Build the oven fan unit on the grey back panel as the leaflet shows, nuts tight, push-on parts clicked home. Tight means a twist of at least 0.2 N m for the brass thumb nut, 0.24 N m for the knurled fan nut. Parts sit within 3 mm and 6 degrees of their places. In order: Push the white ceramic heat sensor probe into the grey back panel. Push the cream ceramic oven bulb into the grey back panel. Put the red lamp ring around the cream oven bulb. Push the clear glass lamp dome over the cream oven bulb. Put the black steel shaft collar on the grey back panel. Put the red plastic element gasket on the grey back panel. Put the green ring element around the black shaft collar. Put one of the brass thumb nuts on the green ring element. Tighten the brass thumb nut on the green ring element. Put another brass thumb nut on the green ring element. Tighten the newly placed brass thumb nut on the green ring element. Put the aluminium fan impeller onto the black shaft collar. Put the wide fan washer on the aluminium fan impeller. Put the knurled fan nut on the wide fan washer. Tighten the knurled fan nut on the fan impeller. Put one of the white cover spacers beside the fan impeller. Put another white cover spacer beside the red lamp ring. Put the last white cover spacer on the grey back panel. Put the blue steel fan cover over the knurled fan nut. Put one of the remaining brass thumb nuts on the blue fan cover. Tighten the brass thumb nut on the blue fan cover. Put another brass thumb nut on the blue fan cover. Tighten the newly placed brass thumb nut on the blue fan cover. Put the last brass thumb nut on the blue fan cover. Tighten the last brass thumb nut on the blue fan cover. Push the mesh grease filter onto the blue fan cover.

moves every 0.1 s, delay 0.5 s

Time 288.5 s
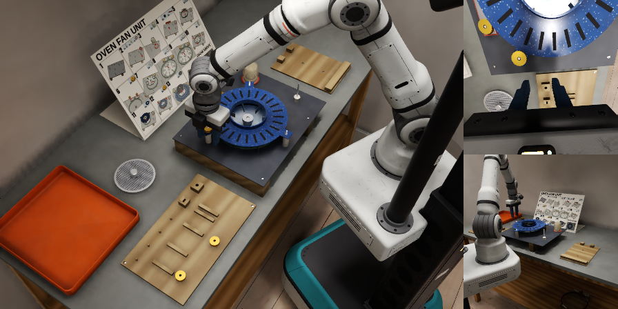C552 R487755456500600500587500450038e562641454

R503517458499480500500
R503518459500480500500
R504518459500480500500
R504519459500480500500
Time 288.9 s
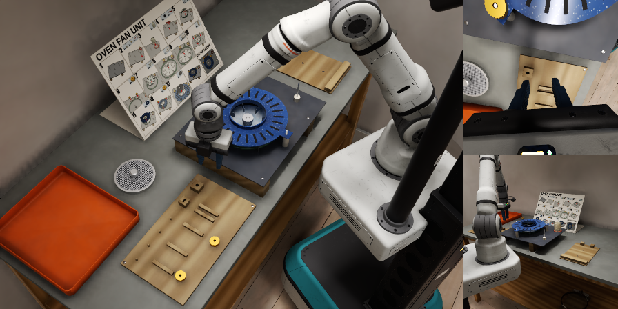C552 R488761439500600501597500476038e560642446

R504520460499481500500
R503520461499481500500
R503518465499482500500
R503517469500485500500
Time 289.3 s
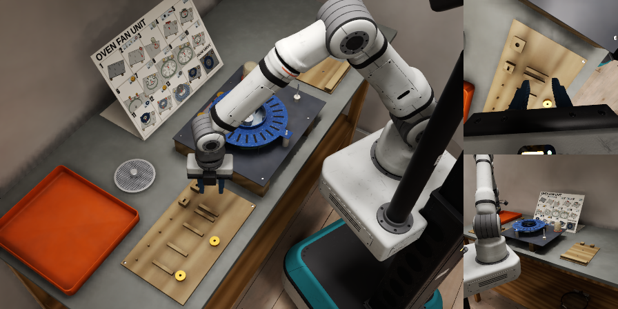C552 R489769420500600501600500508038e556646438

R502514477500490500500
R501511484500494500500
R501506492
hold
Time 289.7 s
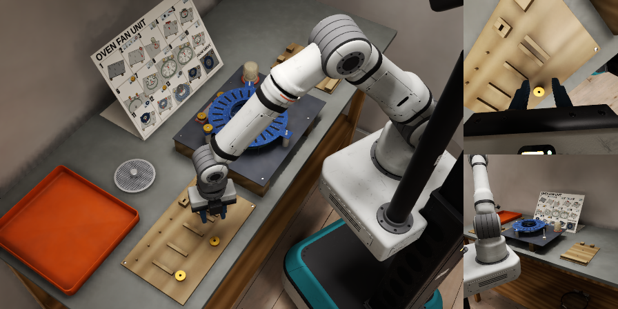C552 R490776407500600500595500530038e553651429

hold
hold
hold
hold
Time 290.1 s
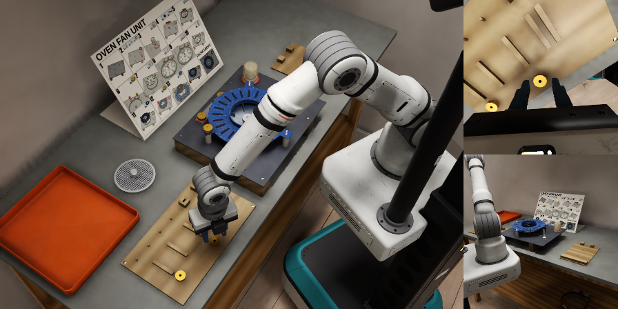C552 R491781399500600500592500540038e551655424

R500506500
R500513500
R500516500500499500500
R500514500
R500508500
hold
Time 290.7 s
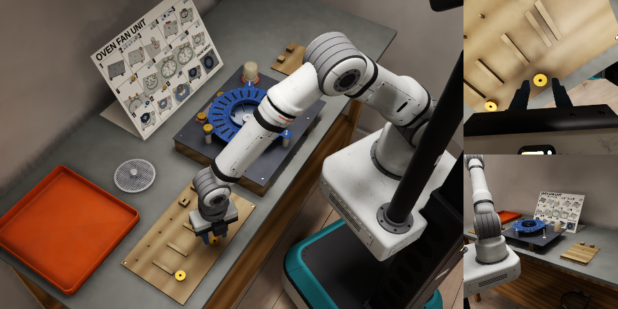C552 R491782400500600500592500540038e550655424

hold
R500500500500500500475
hold
hold
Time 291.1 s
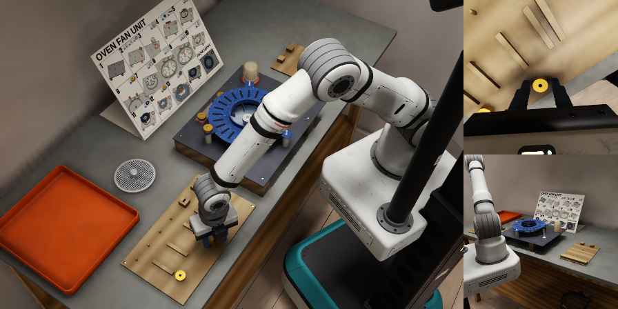C552 R491787399500600500591500540038e548658423

hold
hold
hold
R501490501500500500490
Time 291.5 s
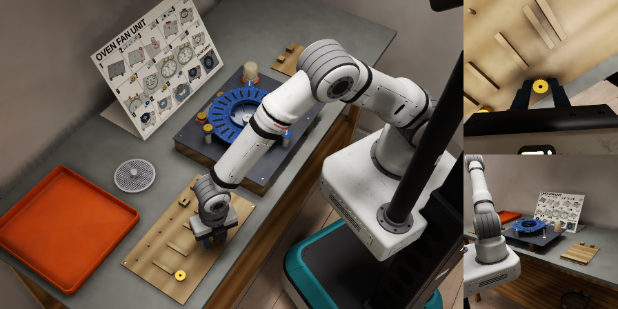C552 R491787399500600500591500540026e548658423

R501479505
R503468515500499500500
R505464527500496500500
R507466536500490500500
R508470540500484500500
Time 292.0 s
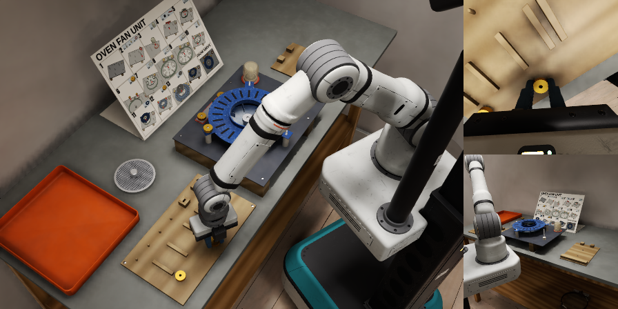C552 R491786400500600500591500540024e548658423

R509476542500480499500
R509478544500479499500
R509481546501479500500
R509482546501480500500
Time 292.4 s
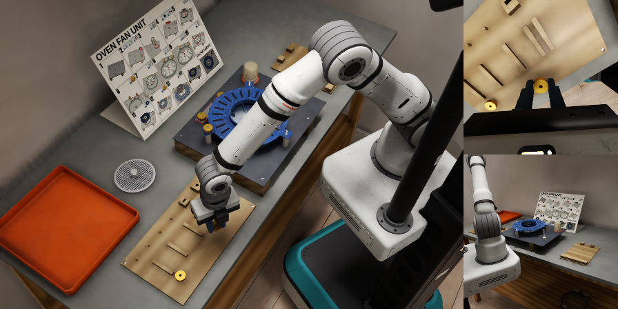C552 R493773409500600500589501546024e556648431

R509484546501480500500
R508485546500479500500
R509487547500479500500
R509487547501479500500
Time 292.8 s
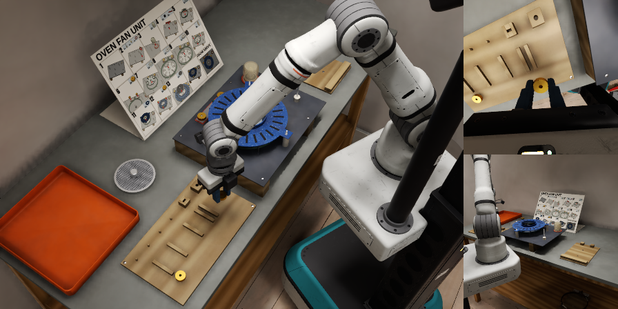C552 R497764426500600499572500569024e563641440

R510488548501480499500
R509488548501480500500
R509490548500480500500
R509490548501479500500
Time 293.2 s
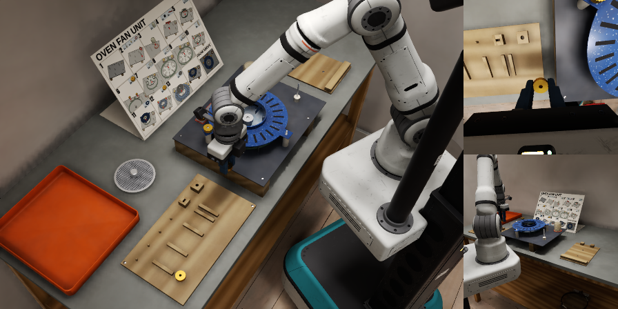C552 R500758445500600499550501587024e569636449

R510491548501479499500
R509492548501479500500
R509493548500479500500
R509494548500479500500
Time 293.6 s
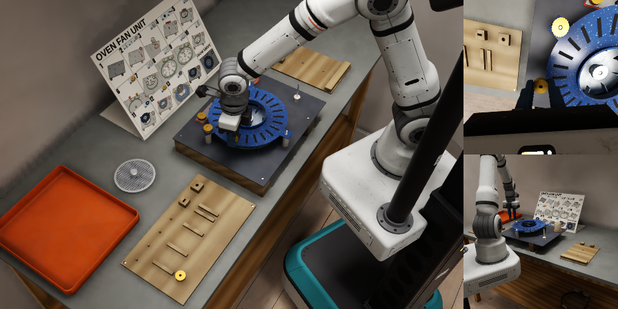C552 R505753466500600499520501598024e575633457

R510495549501480500500
R509496549501480500500
R509497549501479500500
R509498548500479500500
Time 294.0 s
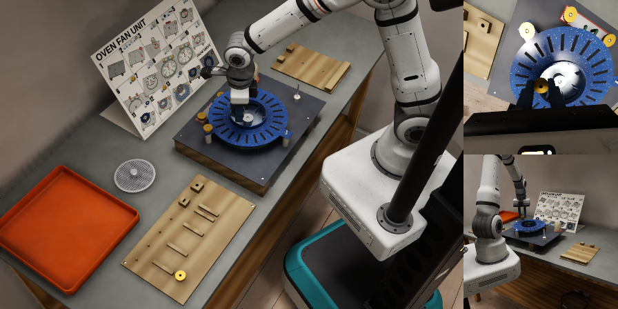C552 R509750485500600499491501600024e578632463

R509500544501481500500
R508502538501484500500
R505504529501490500500
R503505521500495500500
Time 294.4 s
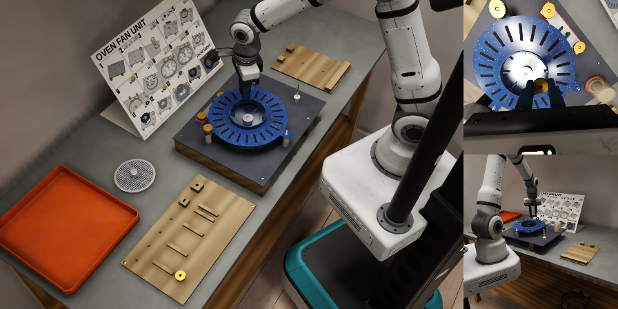C552 R513748502500600500467500594024e580633471

R502504511
R501501505
R500499500501500500500
hold
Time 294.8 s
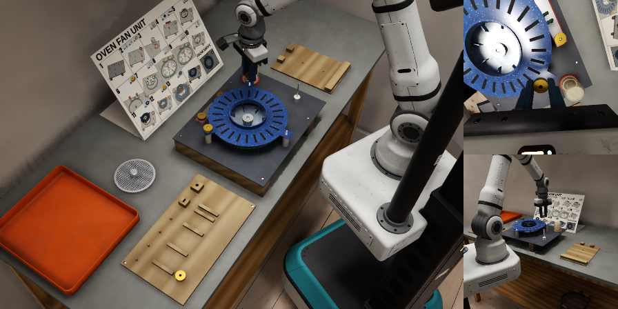C552 R516749518500600500447500585024e580635477

hold
R500506500
R500513500
R500517500
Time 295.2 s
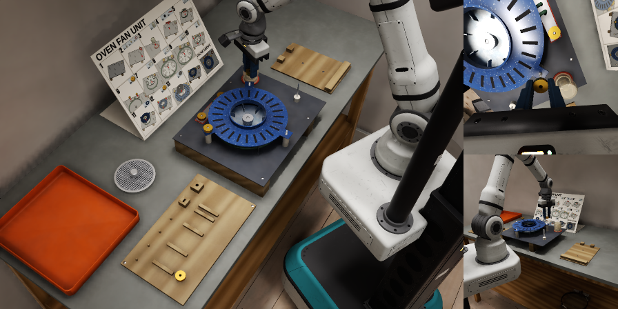C552 R517750521500600500446500584024e579636479

R500515499
R500511499
R500507499
R500505500
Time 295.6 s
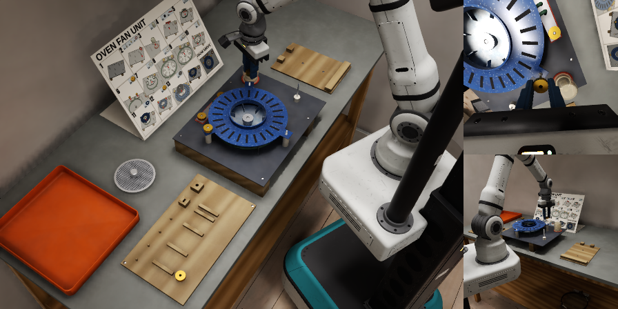C552 R517752521500600500446500584024e578636480

R501504500
R501504500
R500505500
R500505500
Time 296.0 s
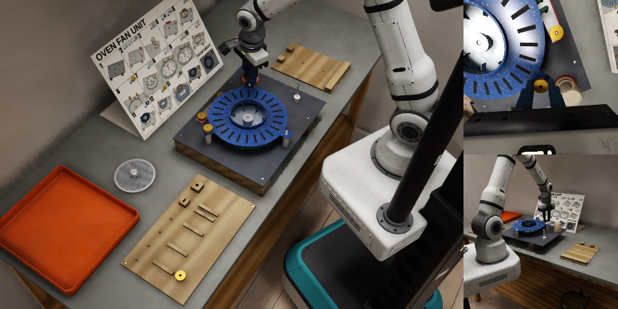C552 R517757521500600500446500584024e576638481

R500504500
hold
hold
R500501500500522500500
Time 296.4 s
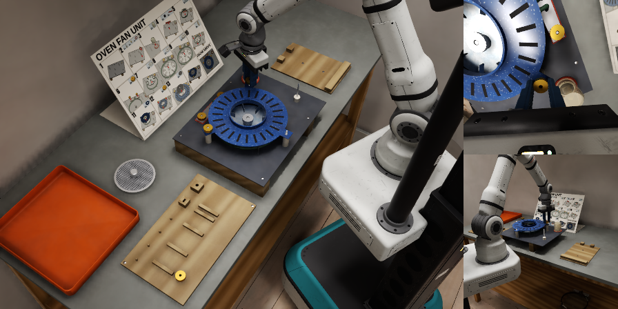C552 R517759521500600500446500584024e575638482

R500501500500545500500
R500501500500559500500
R500501500500560500500
R500501500500560500500
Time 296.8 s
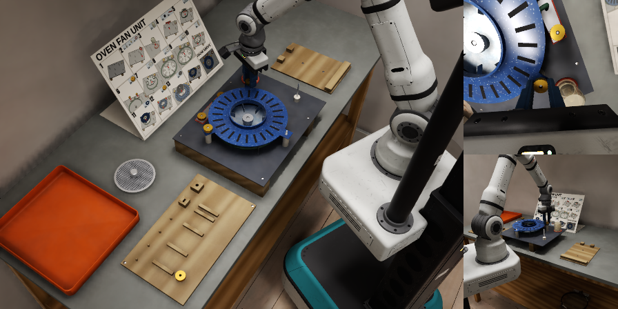C552 R517760521500600500446500584023e574639482

R500501500500560500500
R500501500500560500500
R500501500500560500500
R500501500500560500500
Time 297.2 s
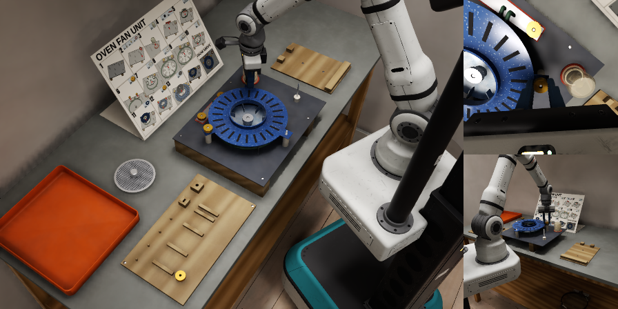C552 R517760521500600500512500599023e574639482

R500501500500560500500
R500501500500560500500
R500501500500560500500
R500501500500560500500
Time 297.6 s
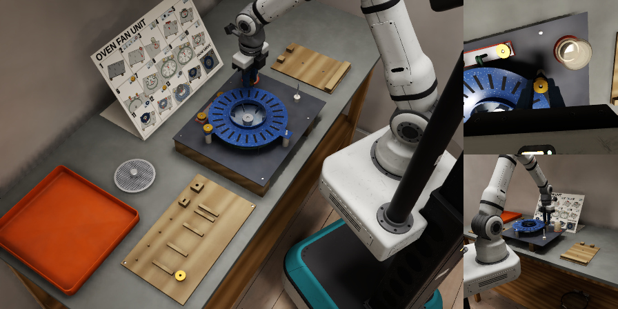C552 R517760521500600500586500551023e574639482

R500501500500560500500
R500500500500560500500
R500500500501560500500
R500500500501560500500
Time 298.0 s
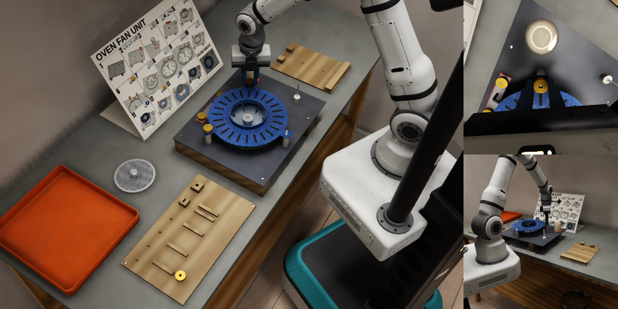C552 R517760521500600500598500482023e574639482

R500500500500560500500
R500500500500559500500
R500500500500555500500
R500500500500537500500
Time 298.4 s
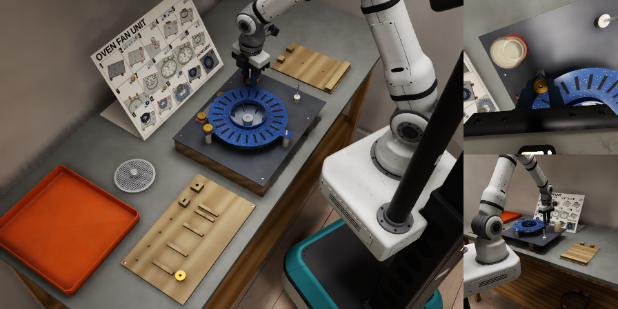C552 R517760521500600500553500416023e574639482

hold
hold
hold
R500500500500500500510
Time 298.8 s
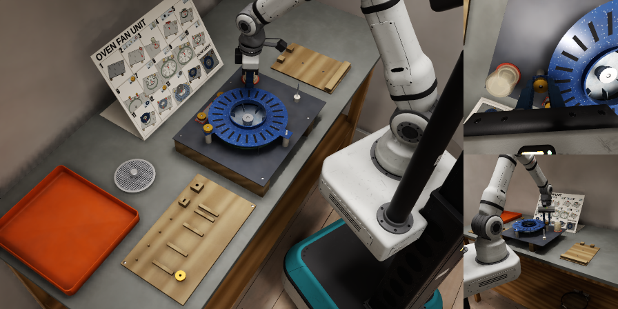C552 R517760521500600500476500403023e574639482

R500500500500495500508
R500500500500476500500
R500500500500455500500
R500500500500443500500
R500500500500440500500
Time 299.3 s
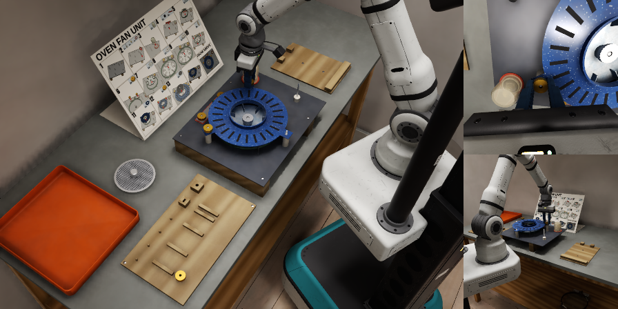C552 R517760521500600500463500407023e574639482

R500500500500439500500
R500500500500439500500
R500500500500440500500
R500500500500440500500
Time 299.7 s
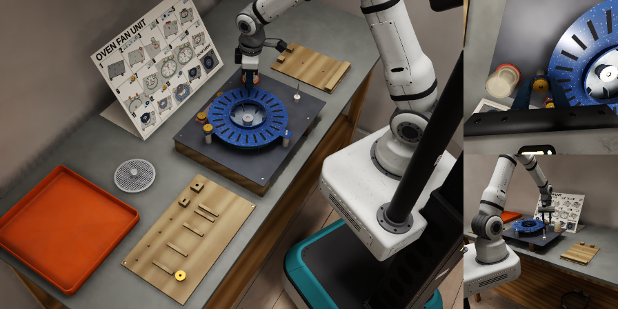C552 R517760521500600500523500403033e574639482

R501500499500440500500
R501500499500439500500
R500499500500439500500
R500499501500440500500
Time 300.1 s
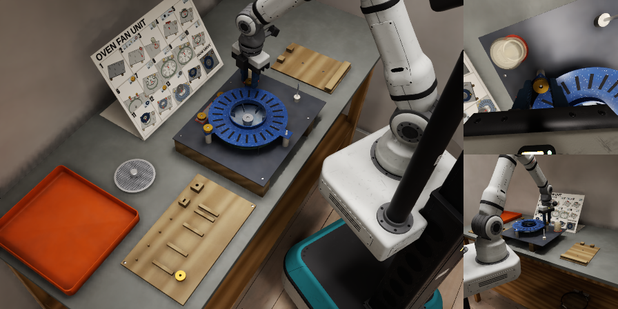C552 R517760521500600500582500443031e574639482

R500500500500440500500
R500500500500440500500
R500500500500439500500
R500500500500440499500
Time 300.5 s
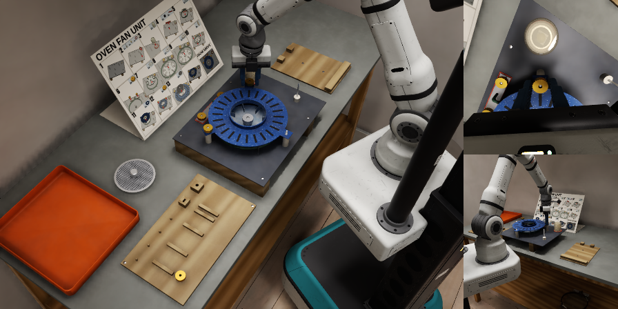C552 R517760521500600500597500523031e574639482

R500500500500440499500
R500499500500440500500
R500500500500439500500
R500500500500439500500
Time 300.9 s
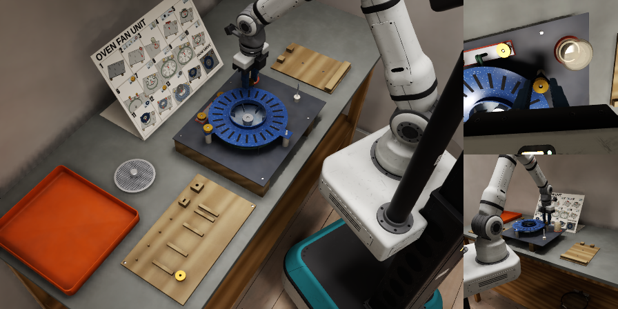C552 R517760521500600500548500587031e574639482

R500500499500439500500
R500499500500440500500
R501499500500440500500
R500500500500440500500
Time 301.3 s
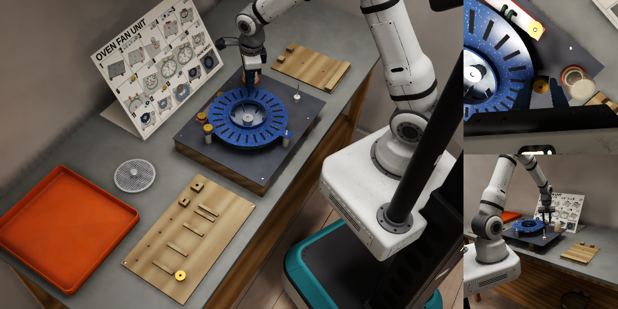C552 R517760521500600500468500595031e574639482

R500500500500440500500
R500500500500440500500
R500500500500439500500
R500500500500443500500
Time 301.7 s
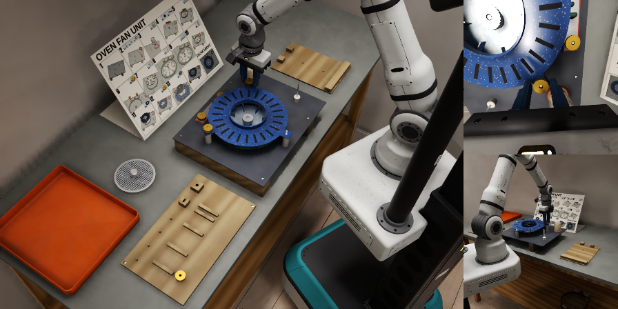C552 R517760521500600500408500540031e574639482

R500500500500463500500
R500499500500485500500
R500500500500497500500
hold
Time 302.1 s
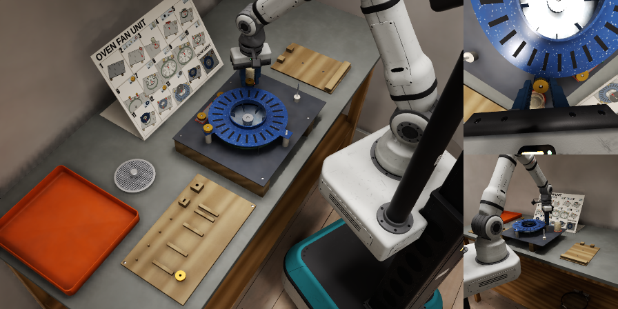C552 R517760521500600500409500459031e574639482

hold
R500499500500501500469
R500499500500505500500
R500500500500524500500
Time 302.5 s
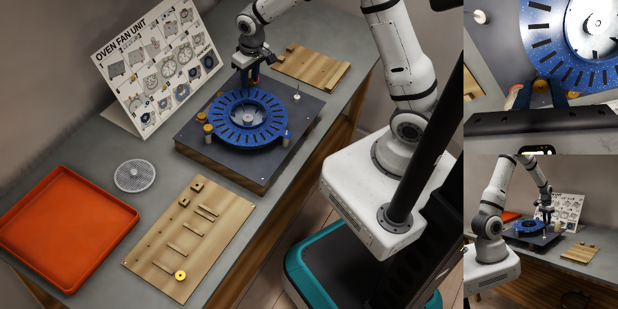C552 R517760521500600500427500431031e574639482

R500500500500545500500
R500500500500558500500
R500500500500560500500
R500500500500561500500
R500500500500561500500
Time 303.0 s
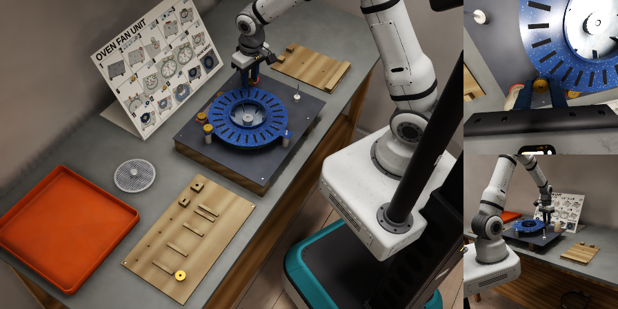C552 R517760521500600500420500440025e574639482

R500500500500560500500
R500500500500560500500
R500500500501560500500
R500500500501561500500
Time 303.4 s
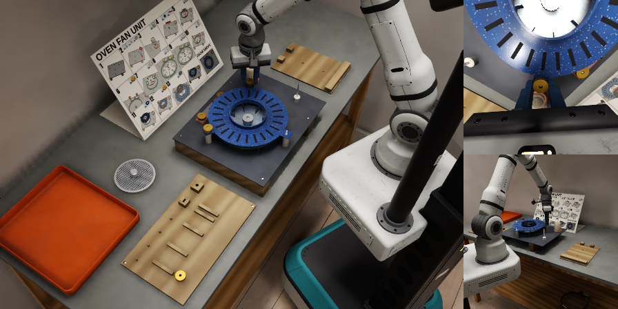C552 R517760521500600500400500506025e574639482

R500500500500561500500
R500500500500560501500
R500500500500560500500
R500500500500560500500
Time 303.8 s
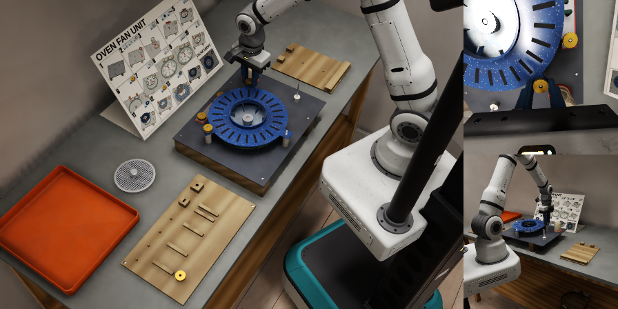C552 R517760521500600500438500578025e574639482

R500500500500561500500
R500500500500561500500
R500500500500561500500
R500500500500560500500
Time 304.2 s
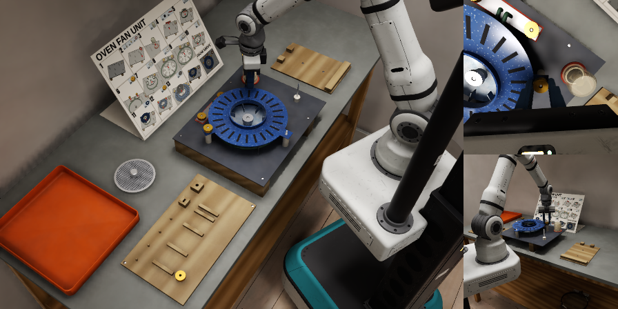C552 R517760521500600500526500596025e574639482

R500500500500560500500
R500500500500560500500
R500500500500561500500
R500499500500561500500
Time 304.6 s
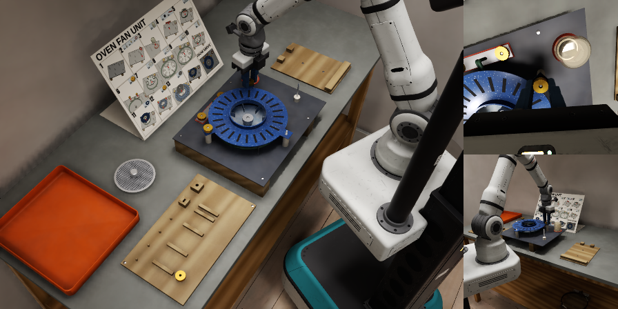C552 R517760521500600500584500554025e574639482

R500499500500560500500
R500499500500560500500
R500499500500560500500
R500499500500561500500
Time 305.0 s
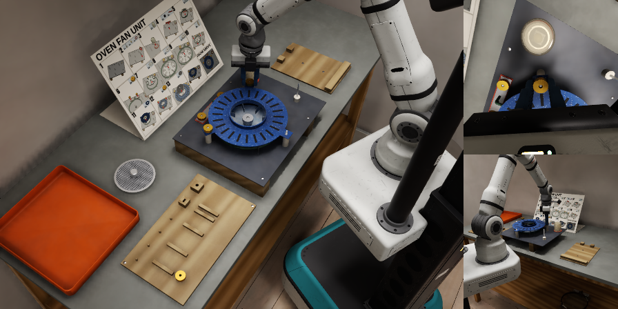C552 R517760521500600500597500474025e574639482

R500499500500561500500
R500499500500557500500
R500499500500537500500
hold
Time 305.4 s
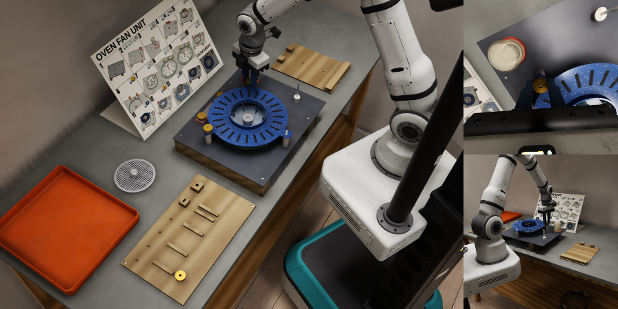C552 R517760521500600500546500411025e574639482

R500499500500503500500
hold
hold
hold
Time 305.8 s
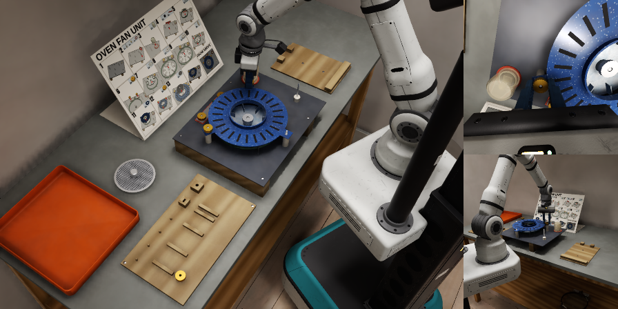C552 R517760521500600500468500405025e574639482

hold
hold
hold
R500498500
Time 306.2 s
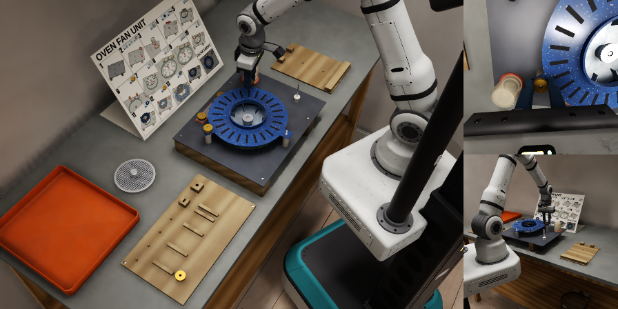C552 R517760521500600500463500407025e574639482

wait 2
R500498500500499500510
R500498500500495500506
R500498500500476500500
R500500500500455499500
R500501500500442499500
R500500499500440500500
R501500499500440500500
R501500500500440500500
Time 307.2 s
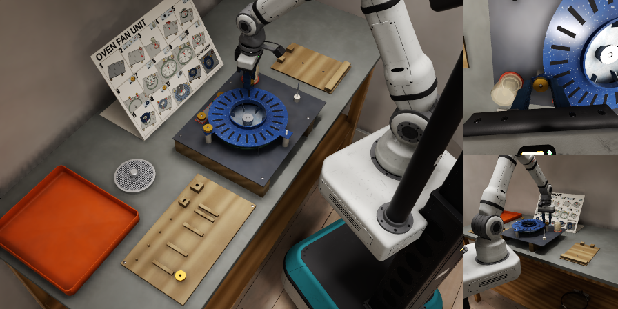C552 R517760521500600500474500403031e574639482

R500500500500439500500
R500500500499439500500
R500499500500440500500
R500500500500440500500
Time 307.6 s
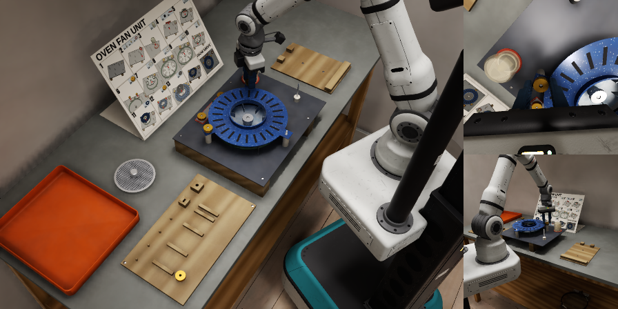C552 R517760521500600500552500415031e574639482

R500500500500440500500
R500500500500439499500
R500500500500439500500
R500500500500440500500
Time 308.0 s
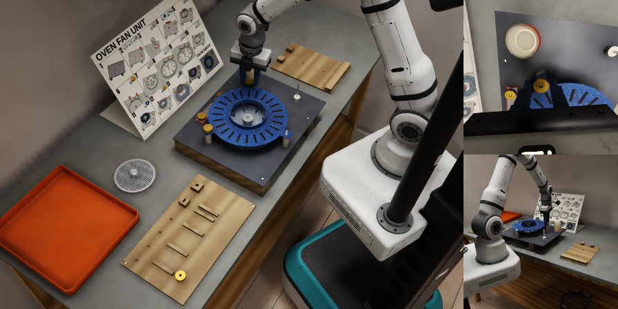C552 R517760521500600500598500482031e574639482

R501499500500440500500
R500499500500440500500
R500500500500439500500
R500500500500440500500
